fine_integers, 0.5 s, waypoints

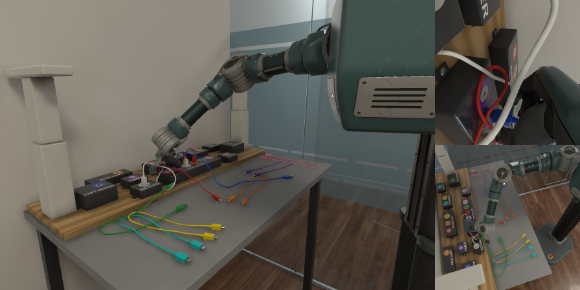R 631 -375 85, -24 -73 -64, 95 -32 2, 11, tips 15 29 124, 15 66 125, 6 44 71, -10 41 63, -22 40 56. Base. Camera 154 533 402, 31 -92 -23, -95 -31 -1
63114,-37500,8450,20081,14176,-9221,1095,1476,2886,12398,1504,6587,12545,616,4375,7074,-977,4094,6321,-2154,3965,5606,0,0,0

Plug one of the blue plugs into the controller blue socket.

63196,-38281,10346,22032,15453,-7235,1335,1551,2692,12453,1458,6681,12557,616,4375,7374,-972,4074,6646,-2154,3965,5806,1,6,3
